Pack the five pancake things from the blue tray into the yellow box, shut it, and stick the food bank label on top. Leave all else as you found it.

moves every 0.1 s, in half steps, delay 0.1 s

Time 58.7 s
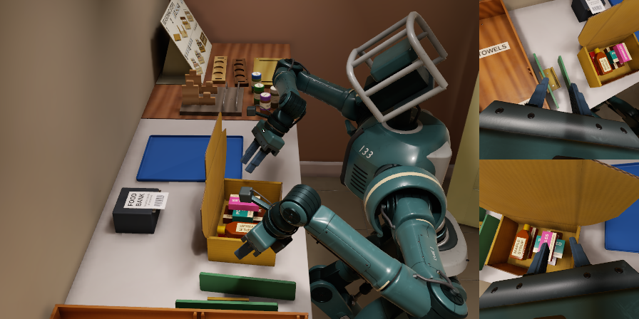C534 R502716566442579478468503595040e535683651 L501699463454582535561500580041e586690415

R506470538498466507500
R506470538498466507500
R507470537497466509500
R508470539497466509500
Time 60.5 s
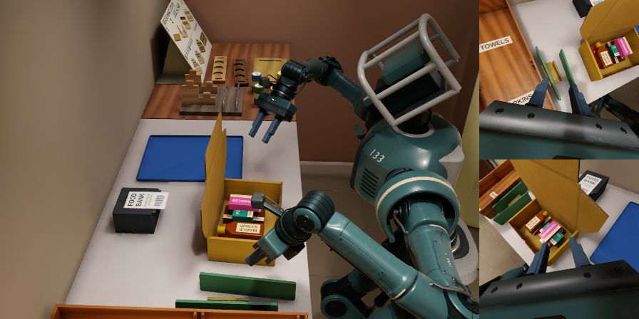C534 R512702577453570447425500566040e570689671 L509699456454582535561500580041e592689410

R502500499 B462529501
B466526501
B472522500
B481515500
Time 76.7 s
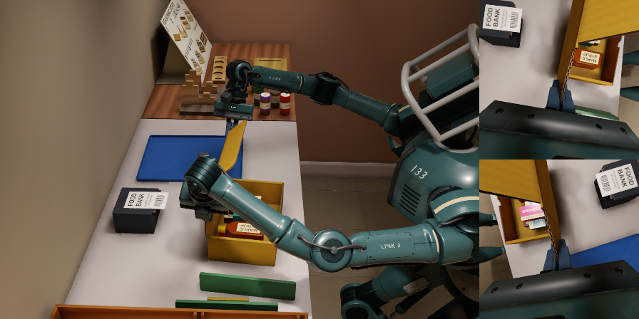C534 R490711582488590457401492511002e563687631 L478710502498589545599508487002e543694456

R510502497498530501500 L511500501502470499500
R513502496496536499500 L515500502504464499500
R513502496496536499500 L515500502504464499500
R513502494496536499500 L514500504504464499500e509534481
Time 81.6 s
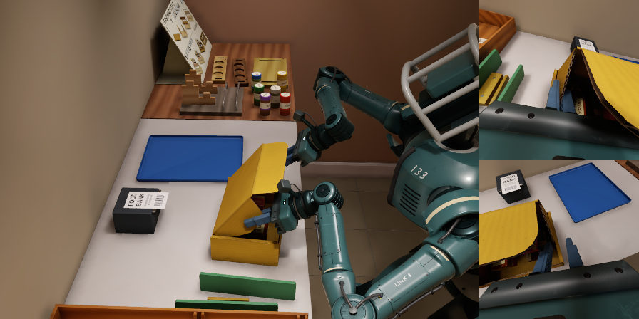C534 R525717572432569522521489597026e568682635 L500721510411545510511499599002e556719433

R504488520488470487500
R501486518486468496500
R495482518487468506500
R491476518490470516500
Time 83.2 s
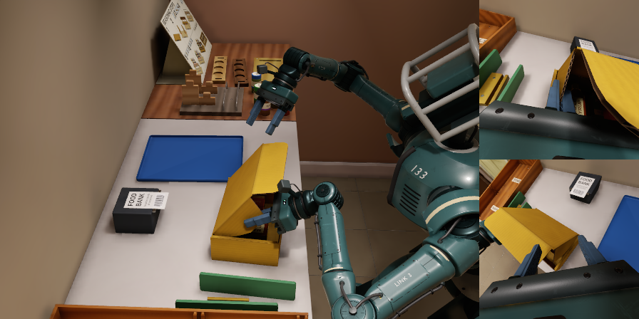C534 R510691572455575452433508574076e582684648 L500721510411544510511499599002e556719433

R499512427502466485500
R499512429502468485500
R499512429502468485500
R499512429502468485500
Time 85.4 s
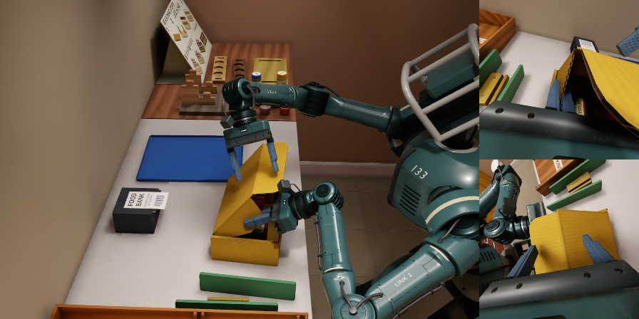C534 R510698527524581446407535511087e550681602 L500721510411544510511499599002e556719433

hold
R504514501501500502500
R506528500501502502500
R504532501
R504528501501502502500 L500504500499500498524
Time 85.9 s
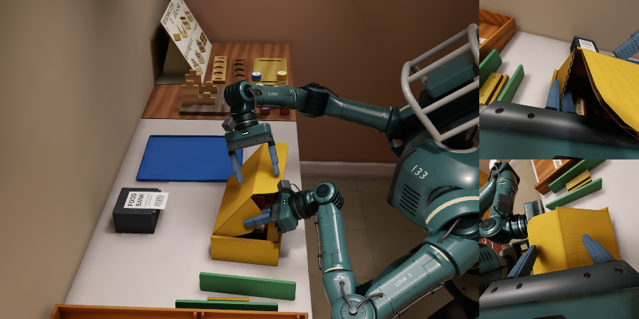C534 R511701527523581446407534512087e550683604 L500721510411544510511499599002e556720433

R503516501
R503506501
hold
hold
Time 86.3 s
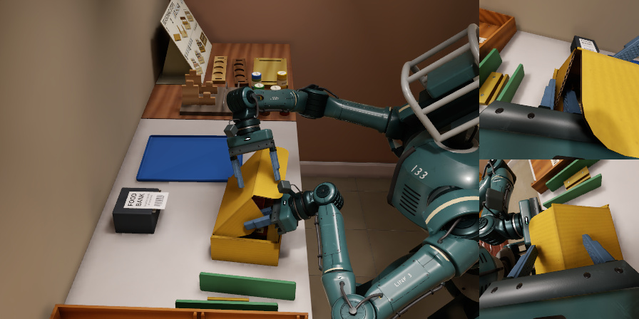C534 R511704527522581446407534513087e550685606 L500721510411545510511499599020e556720433

hold
L502498499
L526492496
L550484493e498480488
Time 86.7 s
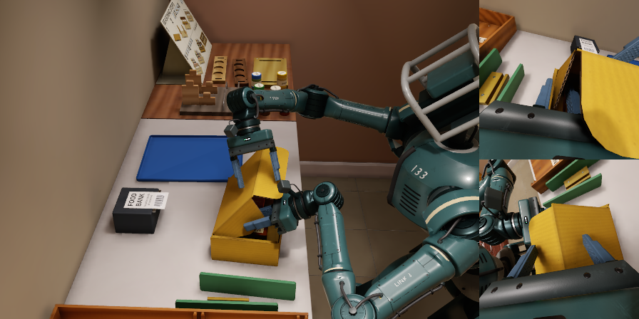C534 R511704527522581446407534513087e550685606 L501721509411545510511499599026e556720433

L560482490499498496500e491454486
L554484484497498490500e492444488
L529492472501502483500e510460465
L502500460506510479500e536482441
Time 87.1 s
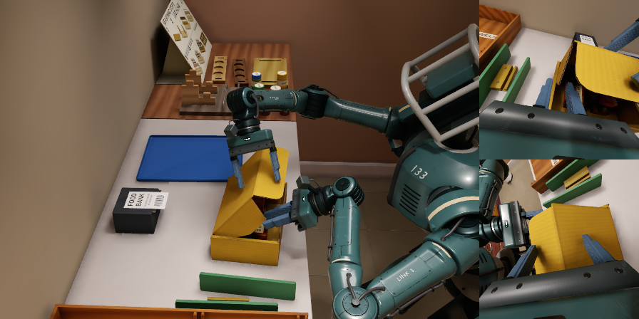C534 R511704527522581446407534513087e550685606 L513717507413549509510499599026e555712430

L476504451514516479500
L455510449519520480473
L439516464518518478500
L428522484515516474500
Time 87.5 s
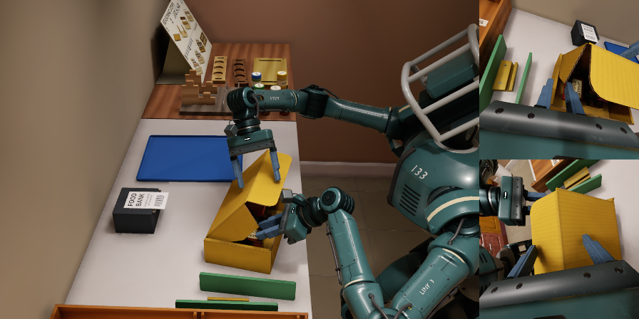C534 R511704527522581446407534513087e550686606 L507719497425561526522485596019e566710415

L418526498515516472500
L415528503514516471500
L416530507514518471500
L416534507513518469500
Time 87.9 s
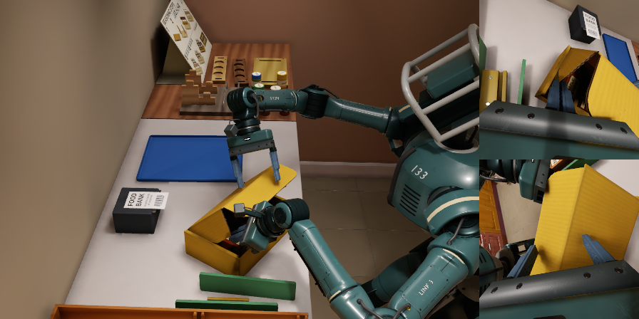C534 R511704527522582446407533513087e550685606 L490723497443570543530469590002e565710416

L418536511513516469500
L425536515513516469500
L441536525511516469500
L461528535513516473500
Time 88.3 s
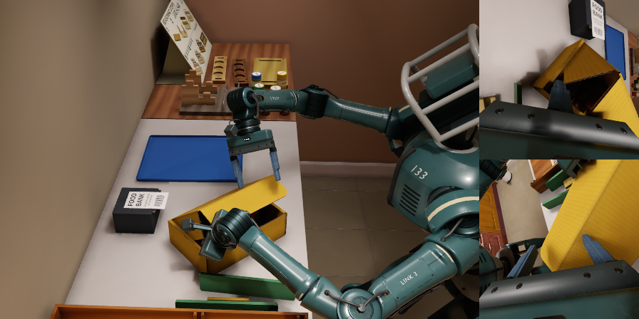C534 R511705527522582446407533513087e550685606 L474730499467575558532452581000e555711429

L482518524507510483500
L494508508
hold
hold
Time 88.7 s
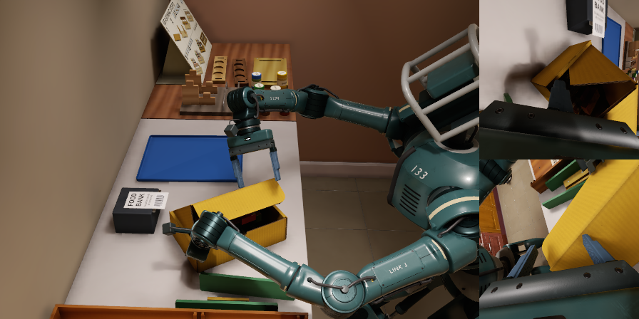C534 R511704527522582446407533513087e550685606 L471732503479575563532444577000e549710441

L500500500500500500500
hold
R500500500
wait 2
L501498483499506509500
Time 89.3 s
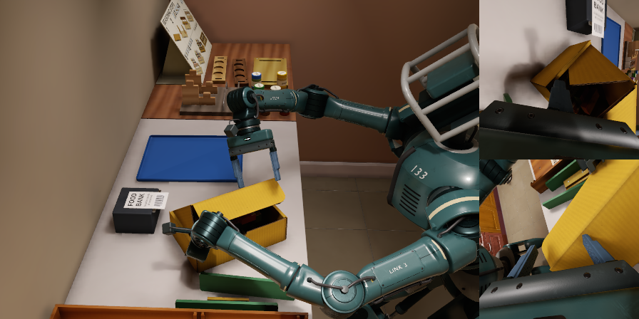C534 R511704527522582446407533513087e550685606 L471732503479574563532444576000e549710441

L504496465496512520534
L503494470496514526500
L500496481496516528500
R498502501 L500498492496518528500
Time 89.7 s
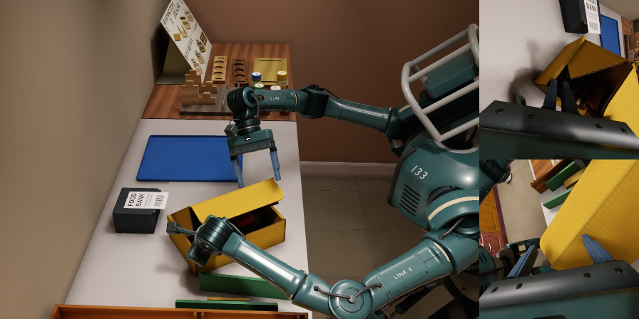C534 R511704527522581446407533513087e550685606 L471730498474572564547452574014e552711436

L498500494494518529500
L497500497495516531500
L497500499495516531500
L497496499495518531500
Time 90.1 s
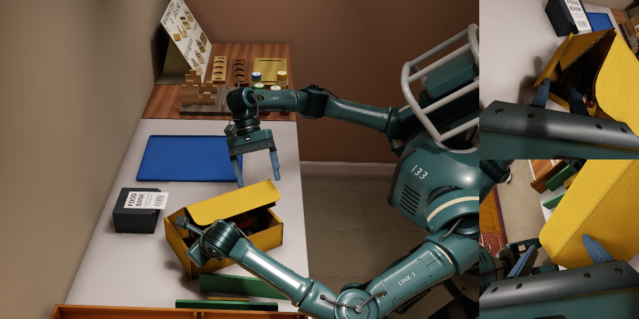C534 R511704527522581446407533513087e550685606 L471730498467568566566467567034e555713432

L500494500495518531500
L500494500497518530500
L500494500496518528500
L497498505496516528500
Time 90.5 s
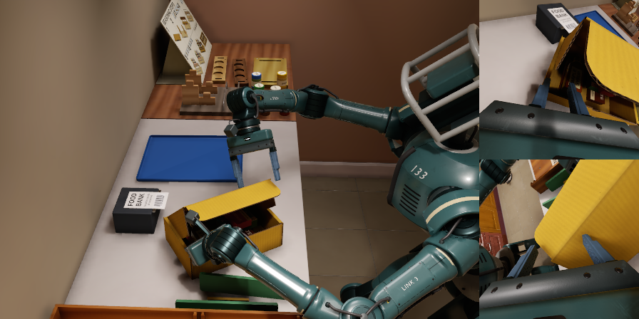C534 R511704527522581446407533513087e550685606 L471729497462562569581486558034e557716429

L495502510498514526500
L492510515498510515500
L489514520
L493512513
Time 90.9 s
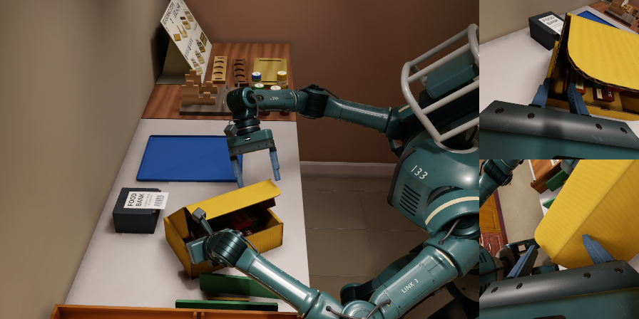C534 R511704527522581446407533513087e550685606 L470730500459557571587500550034e558719429

L499504503
L500500500
hold
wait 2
L488498487503500501500
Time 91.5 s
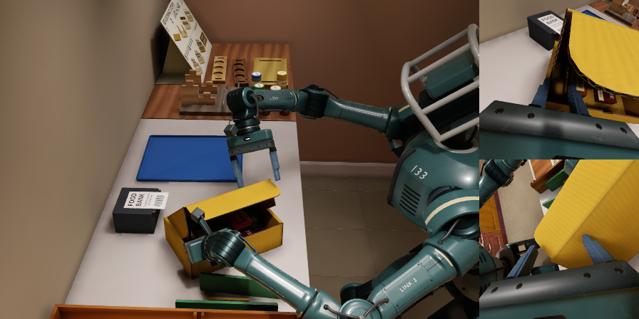C534 R511704527522581446407533513087e550685606 L469731501459558571587500550034e557719431

L478496477503500503500
L477498480503502503500
L481504491503502503500
L483514505503500501500
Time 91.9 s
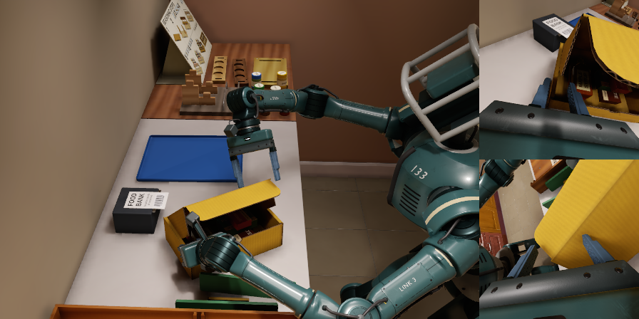C534 R511704527522582446407533513087e550685606 L466730498459556572587500549034e556719432

L486520517
L488522523
L489522520
L491520519
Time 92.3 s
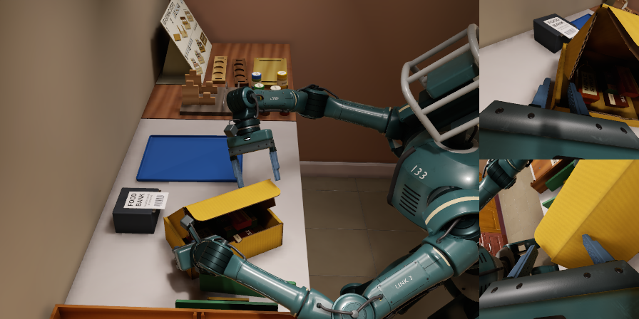C534 R511704527522582446407533513087e550685606 L462734500459554573587500549034e554720436

L490518516
L495510510
hold
hold
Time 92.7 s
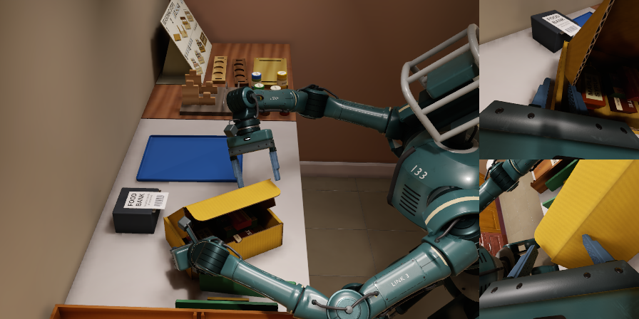C534 R511704527522581446407533513087e550685606 L461738504459555573587500549034e553721439

L500500500500500500494
hold
L500500500500500500494
L500500500500500500494
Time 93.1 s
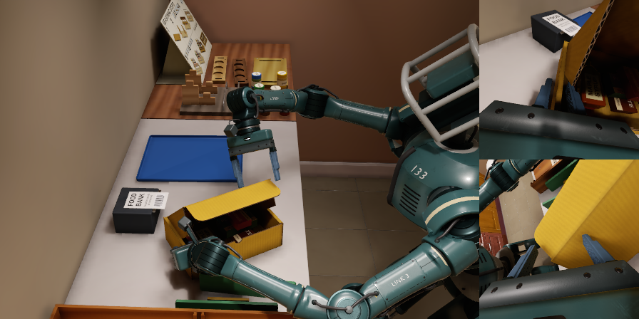C534 R511704527522582446407533513087e550685606 L461738504459555573587500549028e553721439

hold
L500500500500500500494
hold
L500500500500500500494
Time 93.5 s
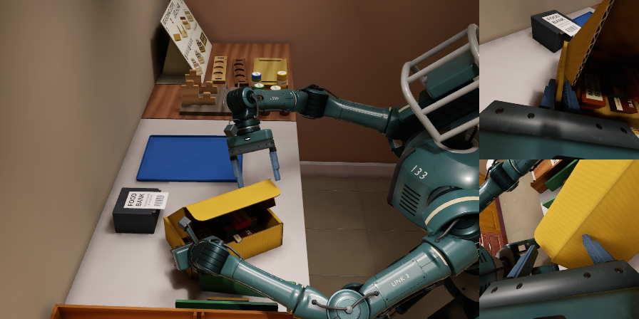C534 R511704527522582446407533513087e550685606 L461738504459555573587500549016e553721439

hold
L500500500500500500497
hold
L500500500500500500497
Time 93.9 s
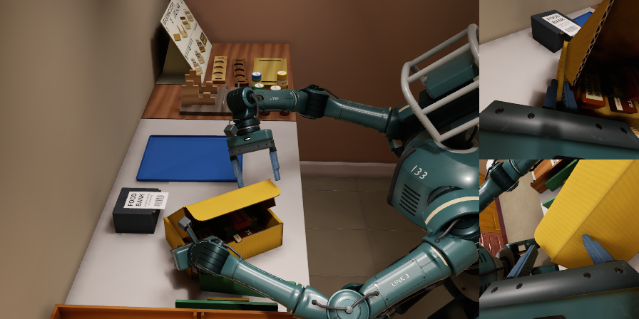C534 R511704527522582446407533513087e550685606 L461738504459555573587500549009e553721439

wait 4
R501500502 L504500499500496500500
R499500503 L511500496500492500500
R495502506 L519500494500486500500
R494502506 L529500493500480500500
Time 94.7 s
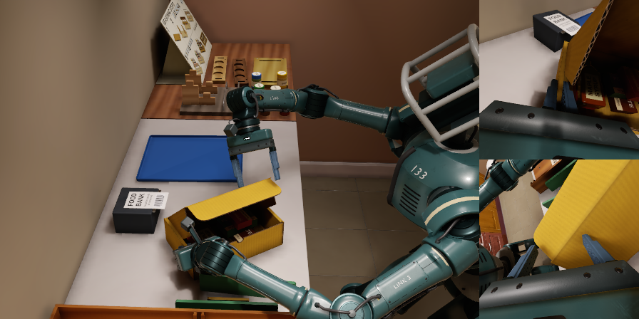C534 R511704528522581446407533513087e551685606 L462738503456555571585500553009e555722437

R494502508 L537500493499476498500
R494502506 L544500493499474498500
R495502504 L546500494499474498500
R496502501 L547500496499474498500
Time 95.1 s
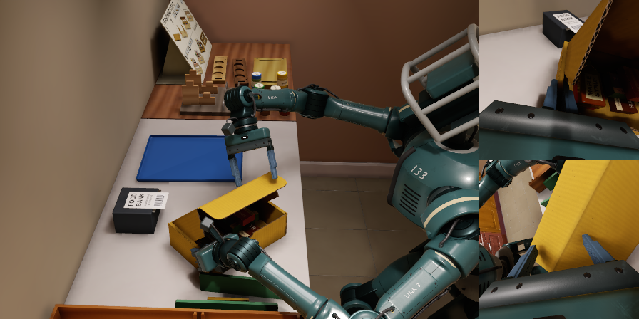C534 R509705530522582446407534513087e551686606 L471738501442554561573501568009e561723427

L547500498499472498500
R499504498 L548500500501472497500
R501504496 L549500502501474497500
R503502495 L549500502499474498500
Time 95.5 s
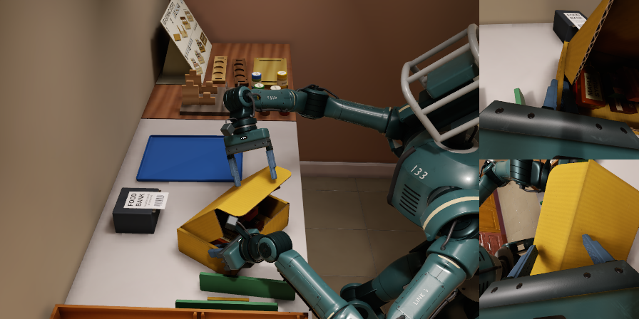C534 R509705530522582446407533513087e551686606 L481737501431554547557501582009e567725420

R506502492 L549502502499472498500
R508502491 L549502504501472497500
R510502491 L550502507501472497500
R512502490 L549502510499472498500
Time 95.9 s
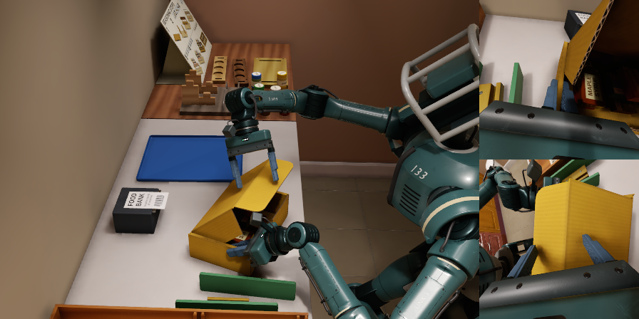C534 R510705528522582447407533513087e550686606 L492737501422554531537501593009e570729421

R515502489 L550502512499474496500
R517502488 L548502514501474496500e480510531
R515502489 L544502514501476496500e466472519
R514502491 L535502512499482496500e458444507
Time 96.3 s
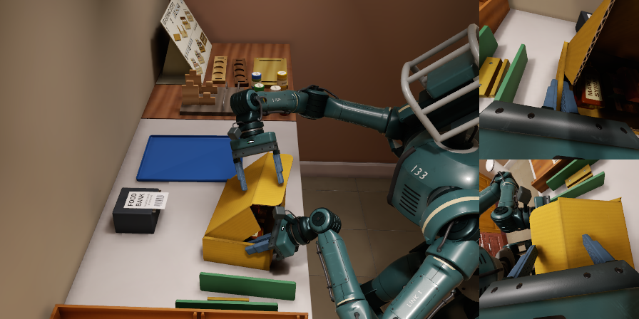C534 R514706526522582447407533513087e551686607 L503737504417554514517500599009e568734427

R511502495 L523502507499488496500e468454506
R507502496 L513502502499492496500e481476508
L506502500e491488505
Le496496501
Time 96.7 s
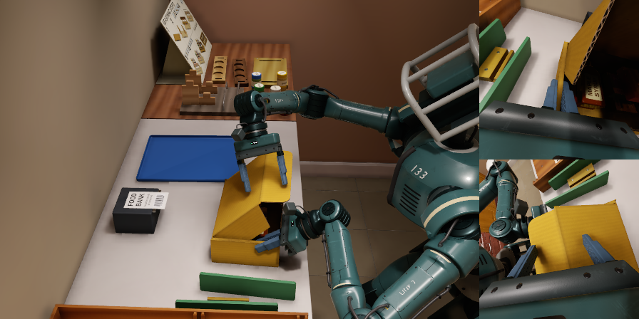C534 R516706525522582446407533513087e551687607 L508737505416553507508500600009e561725429

L500502500
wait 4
L501504502
hold
hold
L500500500500500500500
hold
hold
hold
L500500500500500500519
hold
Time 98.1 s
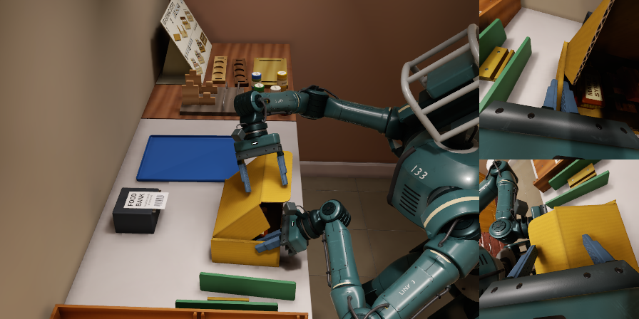C534 R516706525522582446407533513087e551687607 L508737505416553507508501600009e561725429

hold
hold
hold
hold
L506496500499500498500
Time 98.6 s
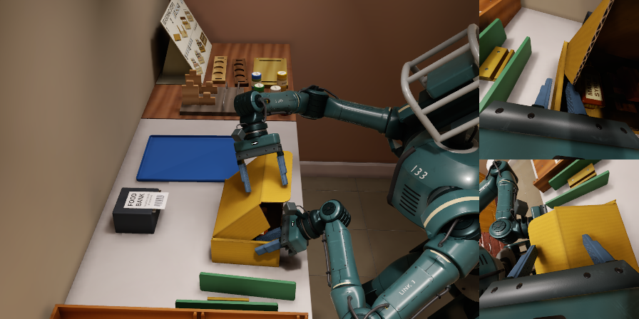C534 R516706525522582446407533513087e551687607 L508737505416553507508501600028e561725429

L525484499501498496500
L541472498499498496500e486474502
L551468495495494491500e471446509
L549470489491492486500e468436512
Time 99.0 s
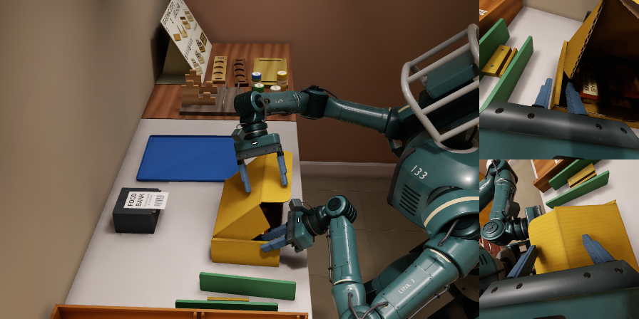C534 R516706525522582446407533513087e551687607 L513734505417555506507500600028e559723429

L536476482492494480500e479440506
L519486473497500476500e501446477
L502494460505510475500e536462432
L489496449514518477500e566478409
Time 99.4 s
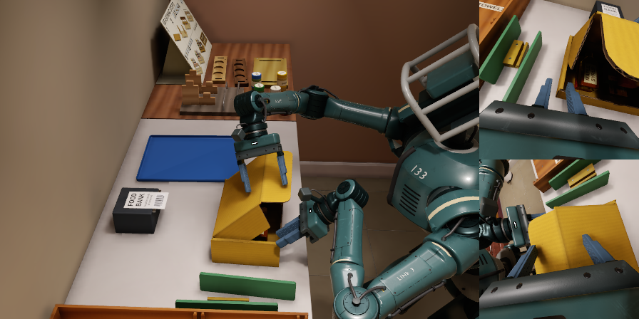C534 R516706525522581446407533513087e551687607 L521728501425566500504504600028e556709428

L479496444517522482500
L464498450519520486500
L442500470519516486500
L424504490517514482500
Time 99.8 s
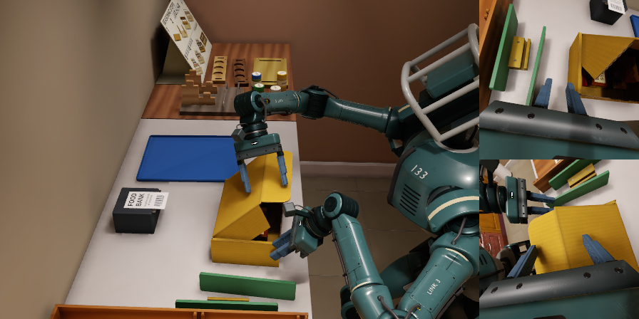C534 R516706525522582446407533513087e551687607 L516728490437575519518490598028e571706410

L409508505516514478500
L401510512518514478472
L400510514520512477500
L402510514520512477500
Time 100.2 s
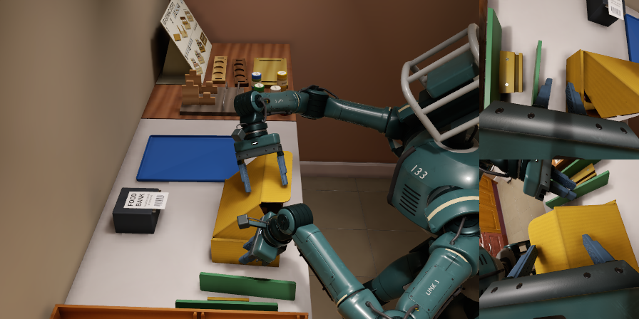C534 R516706525522582446407533513087e551687607 L497729489453580536526473593028e568708413

L405510512518512478500
L412510514517512480500
L428512524515512481500
L444516536514514479500
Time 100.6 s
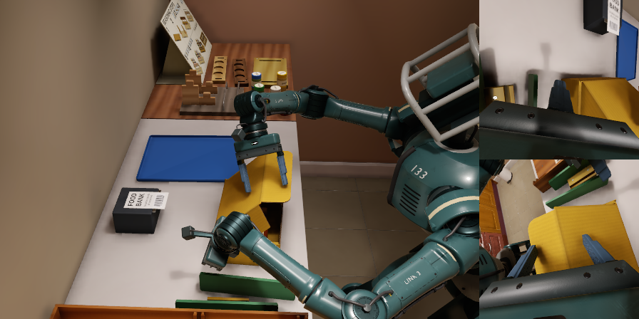C534 R516706525522582446407533513087e551687607 L476731492471580552528455585000e555708429

L470522558516514478500
L495526579518514478500
L513530590518514478500
L524530593518512478500
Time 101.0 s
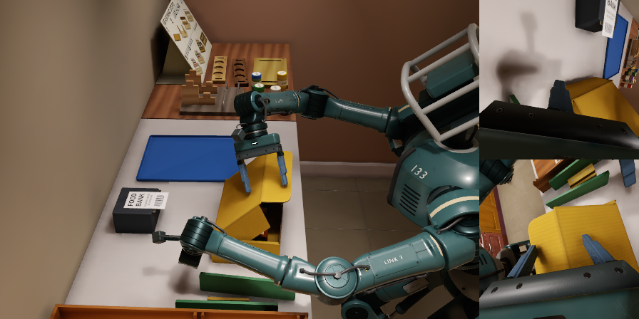C534 R516706525522582446407533513087e551687607 L469736504491575565528439574000e546706450

L523526575513510481500
L516516552509506487500
L508506527505504494500
L503504510
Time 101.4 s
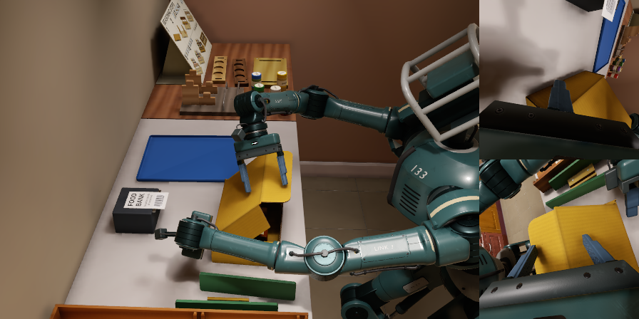C534 R516706525522581446407533513087e551687607 L473741520506568573523428565000e543707465

L500500500500500500500
hold
hold
hold
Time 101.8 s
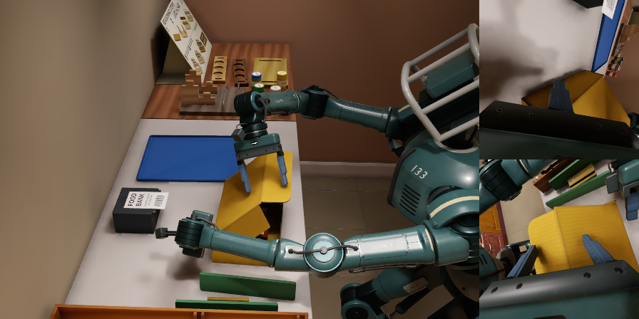C534 R516706525522581446407533513087e551687607 L473741521507567574523427564000e543706466

hold
hold
hold
L497500499
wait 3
R494514502502498512500 L506500500
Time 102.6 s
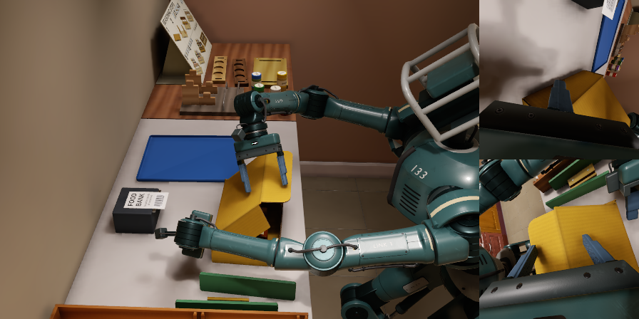C534 R516706525522581446407533513087e551687607 L473741521507567574523427564000e543706467

R489526505504496526495 L513500500
R485532507505494530500 L515502500
R485530507505496530482 L515502500
R487524504505498530500 L508502500
